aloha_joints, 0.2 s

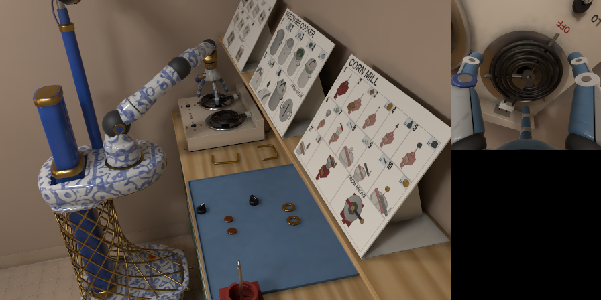R joints -15 60 60 61 -49 82 -28, 508 390 116, 1 0 -100, -4 100 0, 142, tips 0 -82 146, 71 41 147, -71 41 147. Torso joints 551. Base. Camera 264 -1654 1034, 11 85 -52, 98 -18 -8
[-0.262, 1.040, 1.047, 1.059, -0.863, 1.435, -0.481, 1.00, 0.000, -0.082, 0.146, 0.071, 0.041, 0.147, -0.071, 0.041, 0.147, 0.551, 0.000, 0.000, 0.000]

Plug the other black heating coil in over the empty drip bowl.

[-0.257, 1.050, 1.038, 1.082, -0.868, 1.407, -0.472, 1.00, 0.000, -0.083, 0.146, 0.071, 0.041, 0.146, -0.071, 0.041, 0.146, 0.551, 0.000, 0.000, 0.000]
